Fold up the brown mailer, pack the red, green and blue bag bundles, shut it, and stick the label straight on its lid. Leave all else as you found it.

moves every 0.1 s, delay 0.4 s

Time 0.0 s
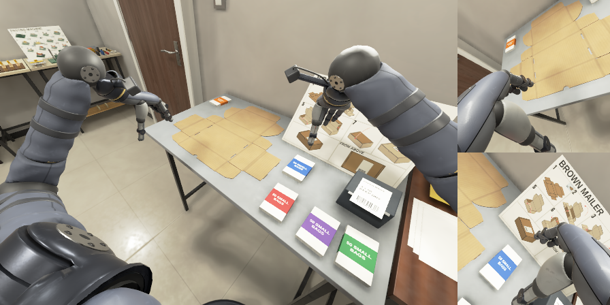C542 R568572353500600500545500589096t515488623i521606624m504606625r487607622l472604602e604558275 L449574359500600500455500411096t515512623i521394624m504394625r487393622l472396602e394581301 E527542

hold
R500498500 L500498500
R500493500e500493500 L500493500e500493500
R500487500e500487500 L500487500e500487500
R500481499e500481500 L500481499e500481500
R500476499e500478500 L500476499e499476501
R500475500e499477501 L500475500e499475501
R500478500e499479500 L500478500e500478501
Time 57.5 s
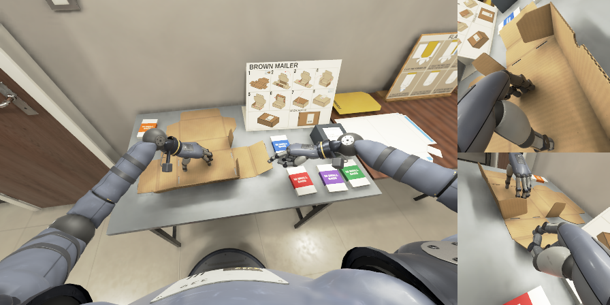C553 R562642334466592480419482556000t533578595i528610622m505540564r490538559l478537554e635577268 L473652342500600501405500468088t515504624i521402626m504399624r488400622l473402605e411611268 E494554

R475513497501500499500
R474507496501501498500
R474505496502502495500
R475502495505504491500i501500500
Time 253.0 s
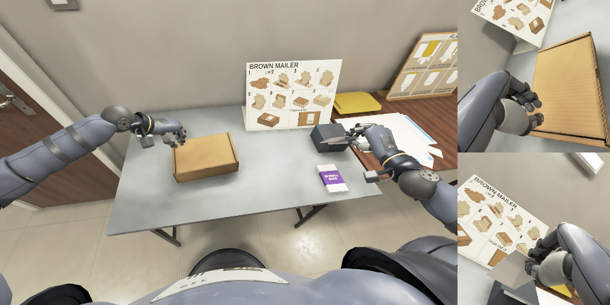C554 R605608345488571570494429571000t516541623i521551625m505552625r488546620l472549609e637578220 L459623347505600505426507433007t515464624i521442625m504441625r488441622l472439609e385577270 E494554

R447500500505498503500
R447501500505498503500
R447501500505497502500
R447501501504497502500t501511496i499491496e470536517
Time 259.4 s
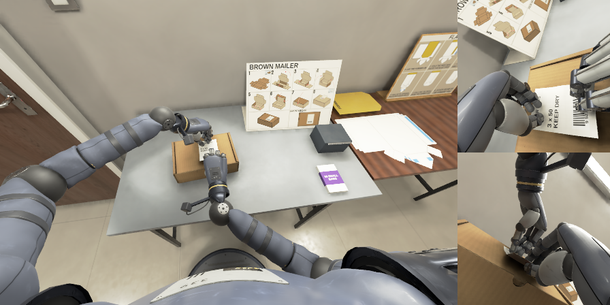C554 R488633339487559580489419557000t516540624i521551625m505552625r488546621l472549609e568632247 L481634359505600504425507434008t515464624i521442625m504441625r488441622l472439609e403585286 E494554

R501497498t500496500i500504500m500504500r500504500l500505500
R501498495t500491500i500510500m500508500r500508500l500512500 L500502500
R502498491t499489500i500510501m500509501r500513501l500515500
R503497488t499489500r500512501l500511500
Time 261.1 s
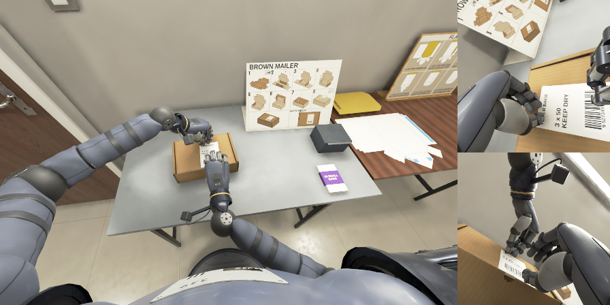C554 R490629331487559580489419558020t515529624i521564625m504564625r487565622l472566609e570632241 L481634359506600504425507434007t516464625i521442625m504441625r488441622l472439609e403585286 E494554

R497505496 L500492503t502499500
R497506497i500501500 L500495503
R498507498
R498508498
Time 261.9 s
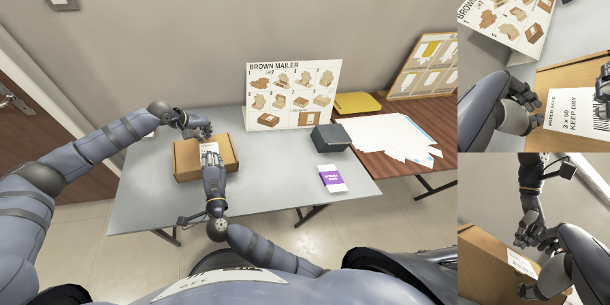C554 R487632328487558580490419558067t515506624i521587625m504588625r487588622l473586610e569632240 L481630360505600504425507434008t515465624i521442625m504441625r488441622l472439609e403583287 E494554

R500509500
R500509500
R500508500
R500507500
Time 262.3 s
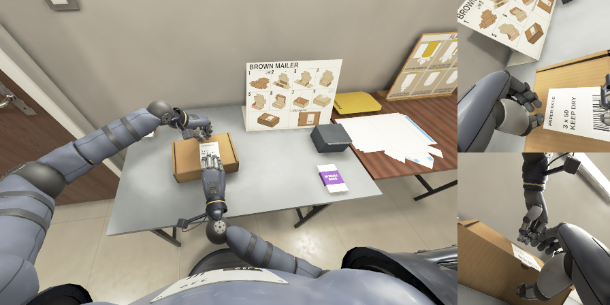C554 R487636328487559580491419558067t515506624i521587625m504588625r487588622l473586610e569632240 L481630360505600504425507434008t515465624i521442625m504441625r488441622l472439609e403583287 E494554

R500506500
R500505500
R500504500
hold
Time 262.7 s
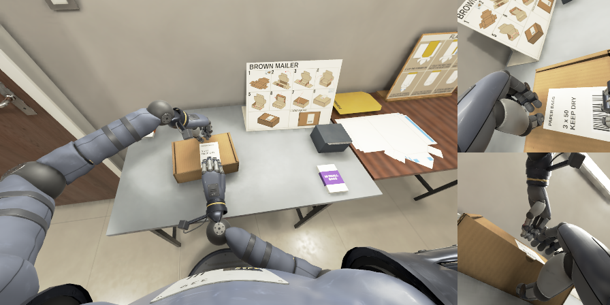C554 R487640328487559580490419558067t515506624i521587625m504588625r487588622l473586610e569632240 L481630360505600504425507434008t515465624i521442625m504441625r488441622l472439609e403583287 E494554

R500501500
hold
hold
hold
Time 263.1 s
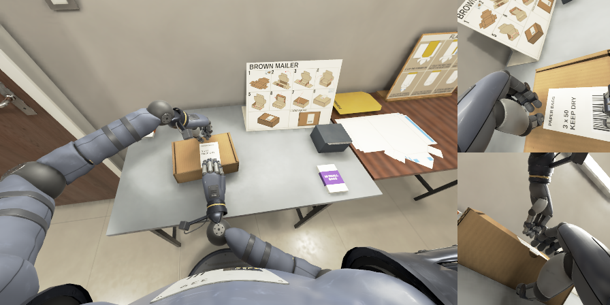C554 R487642328487559580490419558067t515506624i521587625m504588625r487588622l473586610e569632240 L481630360505600504425507434008t515465624i521442625m504441625r488441622l472439609e403583287 E494554

hold
hold
hold
R500499499
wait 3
R500501500499500502500t500502500i500499500r500496500l499500499
R499501500499500504500l499500499
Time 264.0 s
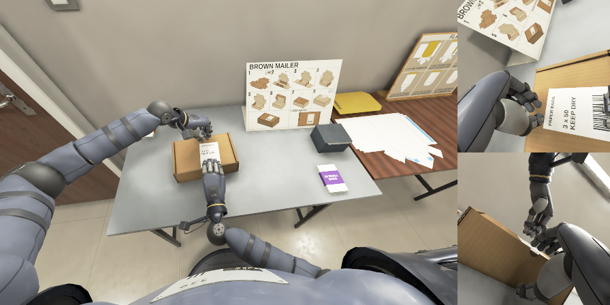C554 R487642328487559580490419558067t515506624i521587625m504588625r487588622l473586610e569632240 L481630360505600504425507434008t515465624i521442625m504441625r488441622l472439609e403583287 E494554

R499501500499500504500l499501499
Rt500502500m500499500
R500500500500500501500t500503500i500497500m500497500l499505498
Rt500502500i500499500m500499500l499503498
Ri500499500l499503498
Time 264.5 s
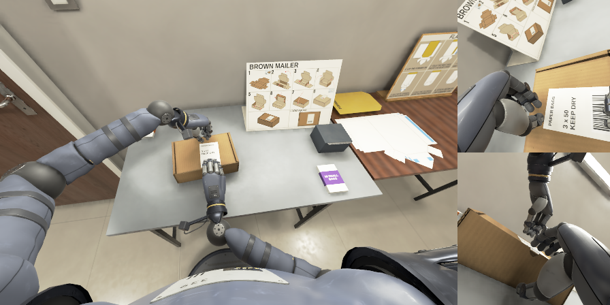C554 R486643327485559579493419559065t515507624i521587625m504588625r487585622l473583611e569632240 L481630360505600504425507434008t515465624i521442625m504441625r488441622l472439609e403583287 E494554

Rt500502500i500499500m500499500l499503498
Rl499503498
Rt500501500m500497500l499505498
Rl499503499
R500500501
R501500502500499500500l499503498
R501500503
R501500504500498500500l499504498
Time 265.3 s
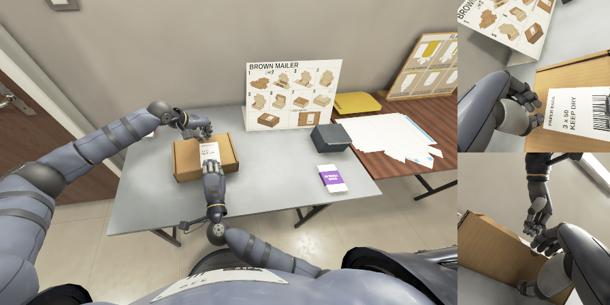C554 R486643328484559579494419559059t515511624i521584625m504584626r487584622l473583611e569632240 L481630360505600504425507434008t515465624i521442625m504441625r488441622l472439609e403583287 E494554

R501500505500497500500
R501500505500497500500
R500500504l499503498
R501500504500498500500l499503498
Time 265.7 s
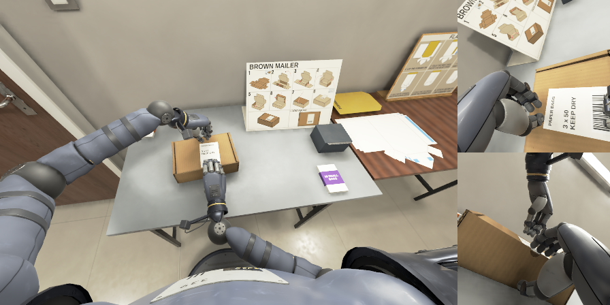C554 R486643328483559579494419559058t515511624i521584625m504583626r487584622l473582611e569632241 L481630360505600504425507434008t515465624i521442625m504441625r488441622l472439609e403583287 E494554

R501500504500498500500l499503498
R501500503500498500500l499504498
Rm499500500l499504498
Rl499504498
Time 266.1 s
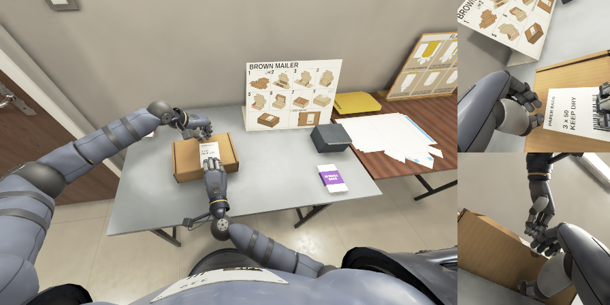C554 R486643330480559578492419559058t515511624i521584625m504583625r487584622l473582611e571632243 L481630360505600504425507434008t515465624i521442625m504441625r488441622l472439609e403583287 E494554

hold
hold
R500499499
R500498497500501500500
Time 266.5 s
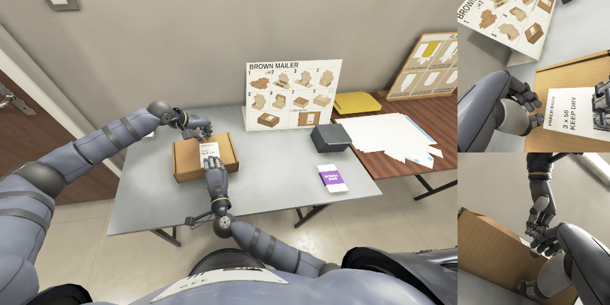C554 R487643331479559578490419558058t515511624i521584625m504584625r487584622l473582611e572632244 L481630360505600504425507434008t515465624i521442625m504441625r488441622l472439609e403583287 E494554

R500498493500502499500
R500499490500502498500e499500495
R500501491501502498500e500500497
R500502495
R500502498 L500500500
hold
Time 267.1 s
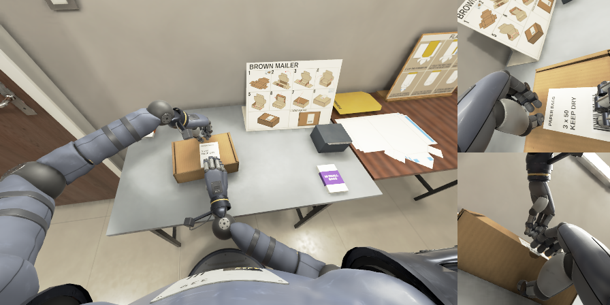C554 R487642330480559578491419559058t515511624i521584625m503584625r487584622l473583611e572632242 L481630360505600504425507434008t515465624i521442625m504441625r488441622l472439609e403583287 E494554

hold
hold
Rt500502500i500499500r500497500l499501498
hold
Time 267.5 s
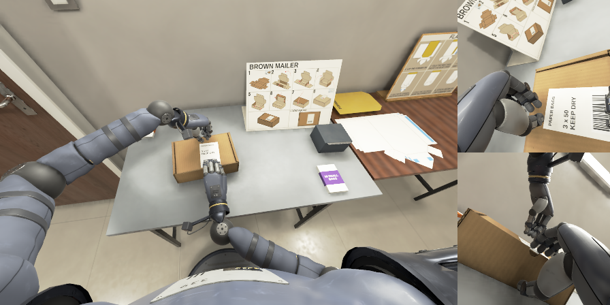C554 R487643328482559579490419558058t515511624i521584625m503584625r487584622l473583611e572632242 L481630360505600504425507434008t515465624i521442625m504441625r488441622l472439609e403583287 E494554

Rm501499500r500498500
Ri500499500l500501499
R500500500t500501500
hold
hold
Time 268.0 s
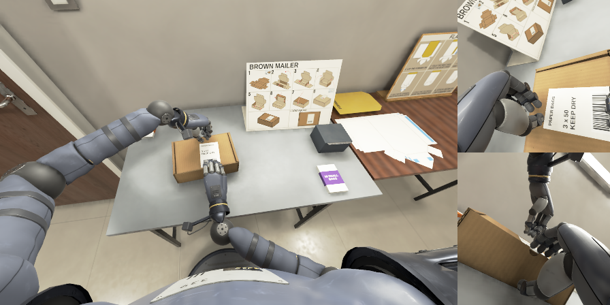C554 R487643328482559579490419558057t516512624i521583625m503584625r487582622l473583610e572632242 L481630360505600504425507434008t515465624i521442625m504441625r488441622l472439609e403583287 E494554

Rt499500500i500498500m500498500
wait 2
R500500501
Rm499498500
R500501502500499500500
R501501504500498500500
R501500505499497500500m500499499
R501500505499497500500
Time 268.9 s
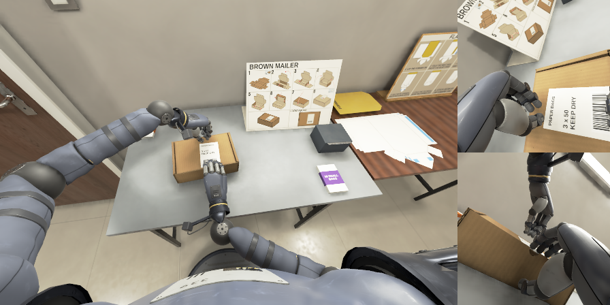C554 R487643328482559579490419558054t515513624i521581625m504582626r487582622l472583609e572632242 L481630360505600504425507434008t515465624i521442625m504441625r488441622l472439609e403583287 E494554

R501500505500498500500
R501500505500498500500
R501500505500498500500
R501501504500498500500m500499501
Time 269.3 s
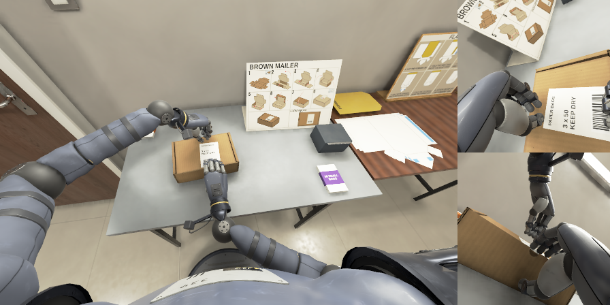C554 R487643329480559578489419558054t515513624i521581625m504581625r487582622l472583609e573632243 L481630360505600504425507434008t515465624i521442625m504441625r488441622l472439609e403583287 E494554

hold
R500500501
Rm501499500
Ri500499500
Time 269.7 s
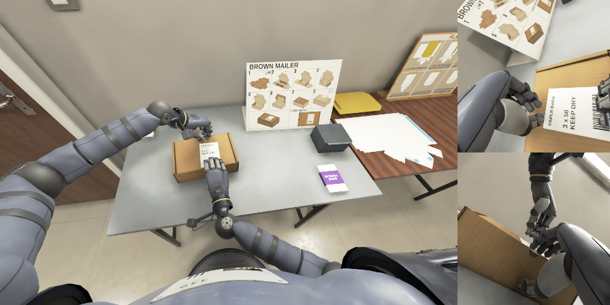C554 R487643331478559578487419557053t515513624i521581625m504581625r487582622l472583609e575631245 L481630360505600504425507434008t515465624i521442625m504441625r488441622l472439609e403583287 E494554

Li500499500
Rm500499500 Lt500505501i500493502m500503497r500501499
Lt500519503i499477503m501513485r501510492l502504498
Lt500535501i497463500m502517466r502522473l507518486
Lt500540498i495462497m502511457r502519455l508524468
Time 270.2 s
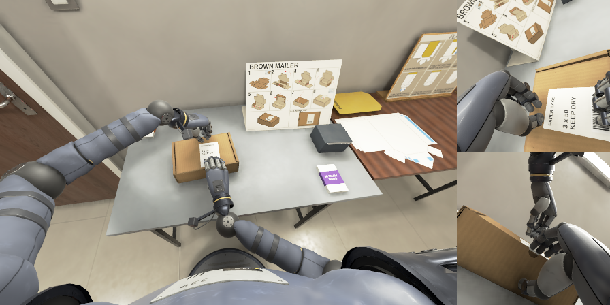C554 R487643331477559578486419557053t515513624i521581625m504581625r487582622l472583609e575631245 L481630360505600504425507434008t515465624i521442625m504441625r488441622l472439609e403583287 E494554

Lt500530496i495474496m501501466r501507456l505517459
Lm500498483r500497476l501505468
Lr500498492
Lr500500498l499498493
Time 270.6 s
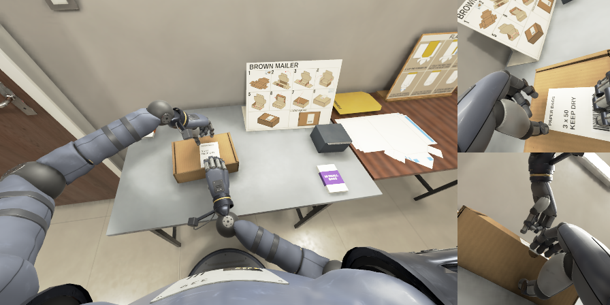C554 R487643331477559578486419557053t515513624i521581625m504581625r487582622l472583609e575631245 L481630360505600504425507434039t515489627i519413628m505458600r489458603l477451601e403583287 E494554

L500500499500501500500t500496501i500504501r500500497l500499496
R501498500i499499500 L499499493500504500500t500489501i500512501
R503495501 L498498486500507500500t500487501i500512501
R510494502 L497498482500509500500t500488498i500509499
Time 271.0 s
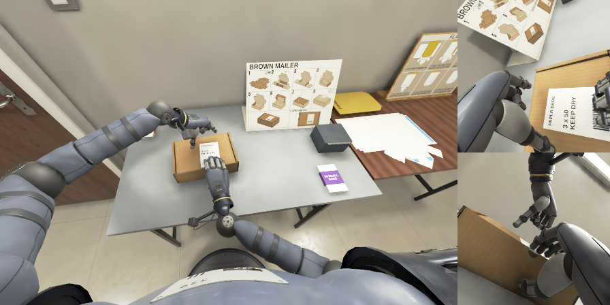C554 R487643331477559578486419557053t515513624i521581625m504581625r487582622l472583609e575631245 L481630360505600504425507434070t515512623i515396624m506457575r490460569l479462563e403583287 E494554

R518495503500501500500i501501500 L497498481500509500500t500490493i500509489
R525497504i501501500m500501500 L497498481500509500500t500489486i500511484
R529499505500502500500 L498499482500509500500t501490485i501510484
R527501504500502500500 L500500484500509500500t500495491i500503493
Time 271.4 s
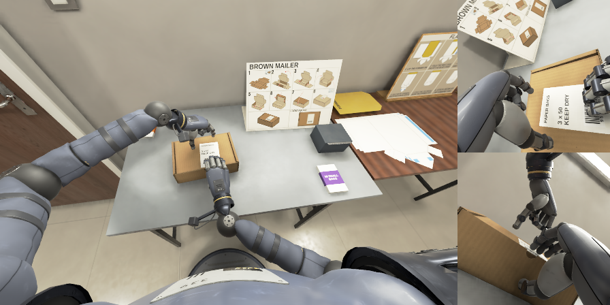C554 R488641332477559578486419557053t515513624i520580625m504580625r487582622l473583609e576631245 L480629356506600504421507439052t515500625i515408626m506457575r490460566l479461560e401583286 E494554

R522503503 L501501485500509500500t501494494i501503497
R514504502500501500500 L501502487500508500500t500497499i500502500m500500499r500500499
R506504501 L502503488499508500500t500490498i501509497m500500497r500500497l500499498
R502504501 L503503488499508500500t500497499i500502499m500500499r500500499l500499500
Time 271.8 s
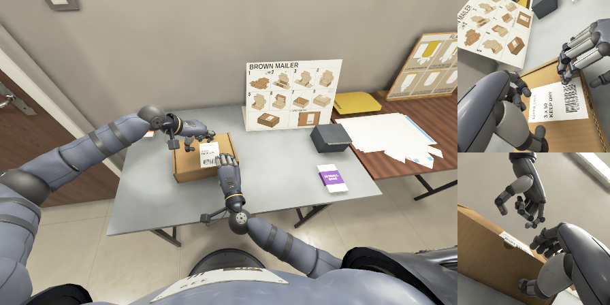C554 R499640334479559578487419558053t515513624i521581625m504581625r487582622l473583609e583630244 L479629348506600504413507451032t516486610i516422609m506457575r490460566l479461560e397582282 E494554

R500504501 L503503488500507500500t500500499m500500501r500500501e498498499
R500504500 L502503488500507500500l500500501
R500504499 L502503489500507500500i500498500
L503504490500506500500t500501500
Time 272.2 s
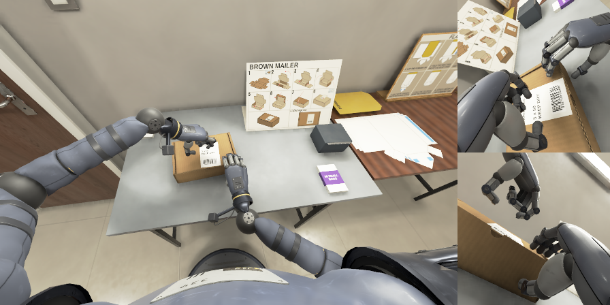C554 R504642334479559578488419558053t515513624i521581625m504581625r487582622l473583609e588628243 L480630343506600503408507462022t516479607i517427607m506457573r490460565l479461559e396583281 E494554

L503505491500504500500
Ri500498500m500497500 L502506493
L501506495
Ri500497500 L501504498
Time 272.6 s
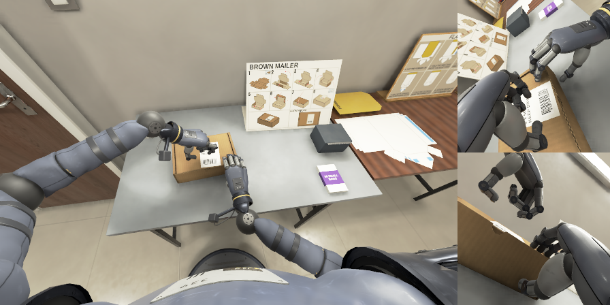C554 R504643334480559578488419557055t515513624i521582625m504583625r487582622l473583609e588628244 L481631338507600502404507471025t516481607i516425607m506457574r490460566l478460560e395583280 E494554

Rm499496500
hold
L500500500
Ri499497500m500496499 L500501500
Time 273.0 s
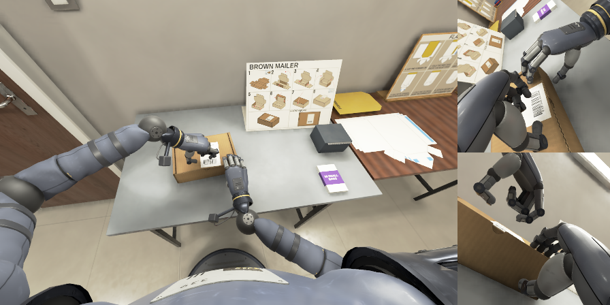C554 R504643334480558579488419557055t515513624i521582625m504583625r487582622l473583609e588628243 L482633335507600502404507474025t516481607i516424607m506457575r490460566l478460560e395584279 E494554

Rm500495499 L501505500
Ri500496500 L501509501
L501511501
L501510501
L501508500
Rm500495500 L502506500
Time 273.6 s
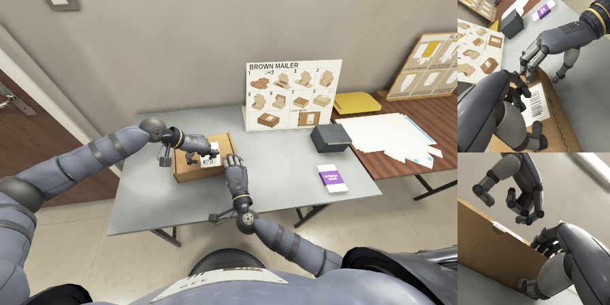C554 R504643334480558579488419557054t515513624i521582625m504582625r487582622l473583609e588628244 L482634335507600502404507474025t516481607i516424607m506457575r490460566l478460560e395585279 E494554

L503504500
Rm501494499 L504502501
L504501501
L504501502
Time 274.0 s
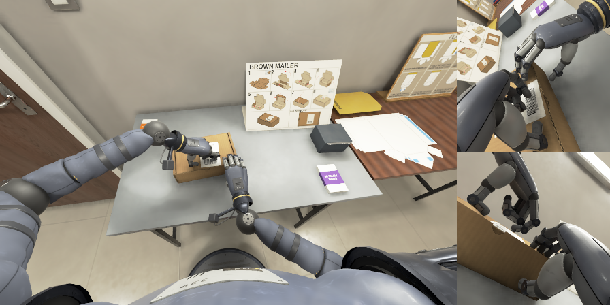C554 R504643334480558579488419557054t515513624i521581626m504582625r487582622l473583609e588628244 L483638335507600502404507474025t516481607i516424607m506457575r490460566l478460560e396586279 E494554

L504501501
L504501501
Ri500497499 L504502501
R500503500 L504502501t501500500
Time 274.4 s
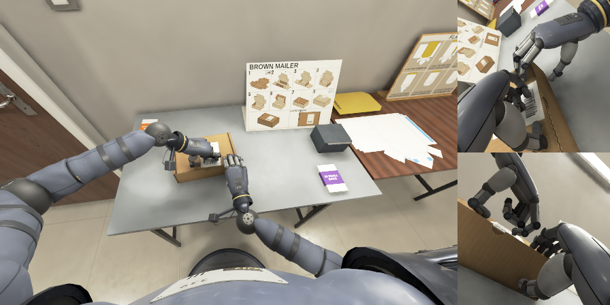C554 R504643335480558579488419557054t515513624i521581626m504582625r487582622l473583609e588628244 L484639336507600502404507474026t516481606i516424607m506457575r490460566l478460560e397587280 E494554

L504502501
Rm500494499 L505502501
hold
L504502500t500498499
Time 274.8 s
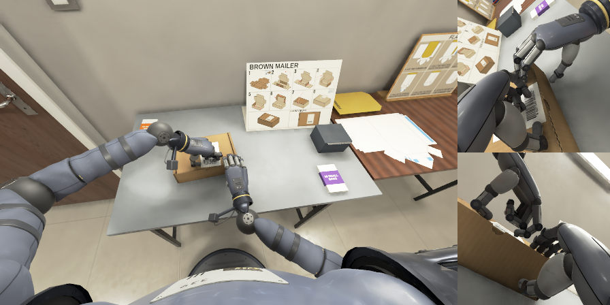C554 R504643335480558579488419557053t515513624i521581625m504581625r487582622l473583609e588628244 L485639336506600502404507473027t516482607i516424607m506457575r490460566l478460560e398587280 E494554

hold
Ri499497500 Lt500497499
L503502500500501499500
Ri500498501m500495500 L503501500
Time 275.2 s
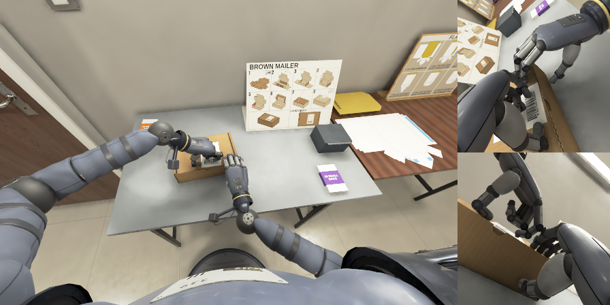C554 R504643335480558579488419557053t515513624i521580625m504581625r487582622l473583609e588628244 L486639337506600502404506473028t517483607i516424607m506457575r490460566l478460560e399587281 E494554

L502500500500500498500t500497499
L502498500500500496500
L502497500501500496500
Ri500498500 L502497501501500495500
L501496501501500494500
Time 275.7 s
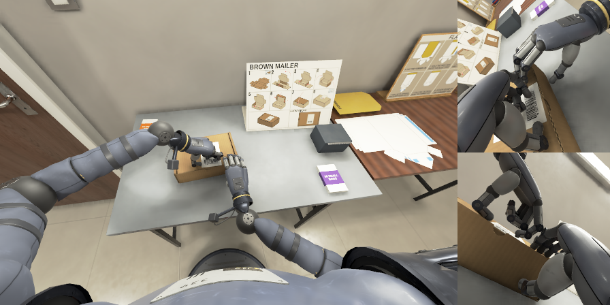C554 R504643335480558579488419557053t515513624i520580625m504581625r487582622l473583609e588628244 L486639336507600502404507474027t517483607i516424607m506457575r490460566l478460560e399587281 E494554

Ri500499500 L499497501502500494500t500501500
L499496500502500493500t500502501
Ri501499500 L500496500501500494500
L500497501501500495500
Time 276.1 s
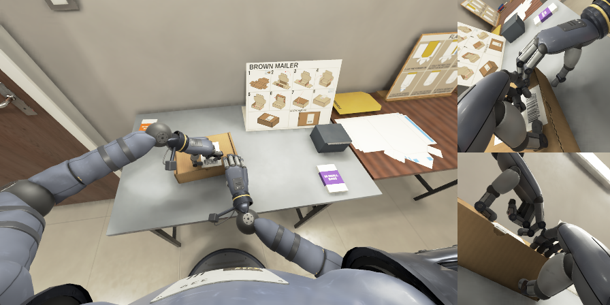C554 R504643335480558579488419557053t515513624i521580626m504581626r487582622l473583609e587628244 L486638336513599503404513474024t517480606i516424607m506457575r490460566l478460560e397588279 E494554

Rm500495499 L501498501501500496500
L502498501
L503499501
L504499501
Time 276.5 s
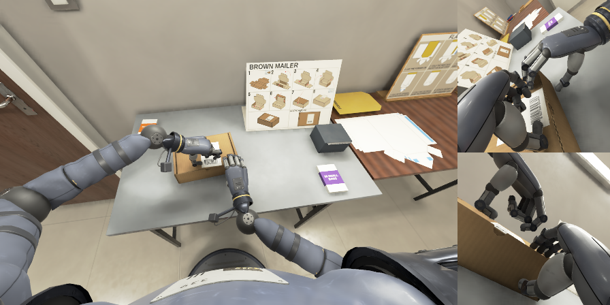C554 R504643335480558579488419557053t515513624i521581626m504581626r487582622l473583609e588628244 L487636336522597506406522475026t517482606i516424607m506457575r490460566l478460560e396590276 E494554

Ri500499499 L504500501
L504500501500500499500
hold
hold
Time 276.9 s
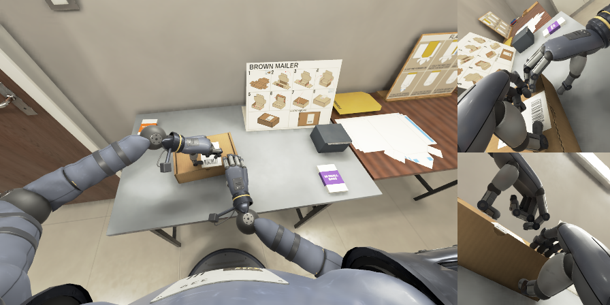C554 R504643335480558579488419557053t515513624i521581626m504581625r487582622l473583609e588628244 L488635337524597506407525475026t517482607i516424607m506457575r490460566l478460560e396590275 E494554

Rm501494499
Ri499498500
L500500501500500501500
L496500504500500503500
Ri500499501 L492499508499500506500
L489499514497500509500
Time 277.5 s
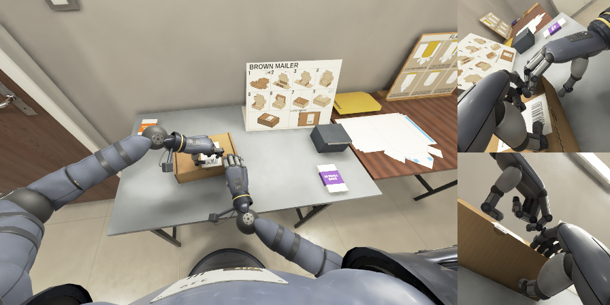C554 R504643335480558579488419557054t515513624i521581625m504581625r487582622l473583609e588628244 L489635337525597507407526475026t517482607i516424607m506457575r490460566l478460560e397591276 E494554

L487501518497500510500
L488503519498500509500e507488516
L491505516498500508500
L496506510
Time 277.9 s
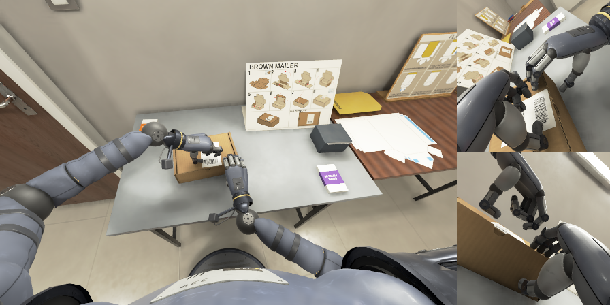C554 R504643335480558579488419557053t515513624i521581625m504581625r487582622l473583609e588628244 L487635339519598505405520475026t517482607i516424607m506457575r490460566l478460560e397590277 E494554

L499507505
L501507501
Rm500494500 L502505501
L503503501
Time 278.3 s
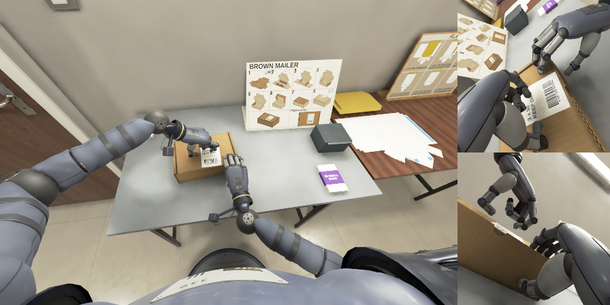C554 R504643335480558579488419557053t515513624i521581626m504581625r487582622l473583609e588628244 L482636346507600502404507474026t517482607i516424607m506457575r490460566l478460560e400585284 E494554

L504502501
Ri500499499 L504502501
L504502502
L504501502
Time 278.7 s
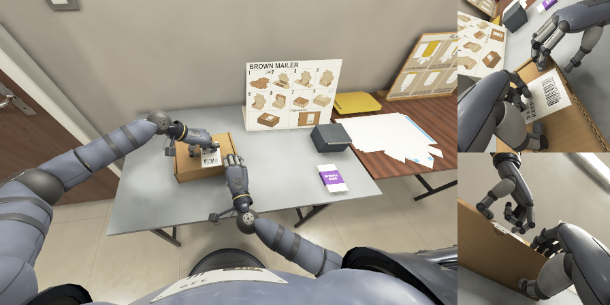C554 R504643335480558579488419557053t515513624i521581626m504581625r487582622l473583609e588628244 L482638347507600502404507474026t517482607i516424607m506457575r490460566l478460560e402586285 E494554

L503501501t499499500
Rm500494499
L502500500500500499500
L502499501501500497500
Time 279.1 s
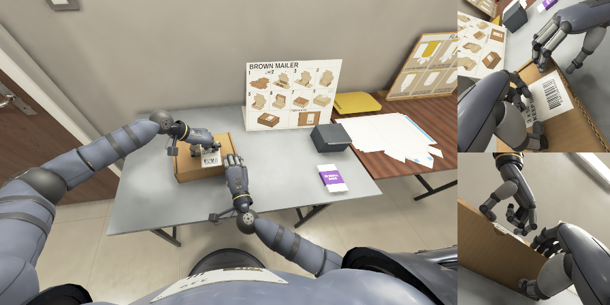C554 R504643335480558579488419557053t515513624i521581625m504581626r487582622l473583609e588628244 L484638347507600502404507474026t517482607i516424607m506457575r490460566l478460560e403586285 E494554

Ri500499501 L502498501501500496500
L502497501501500496500
L502496501501500495500t499498499
L501496500501500494500t500499499
L499497500502500493500
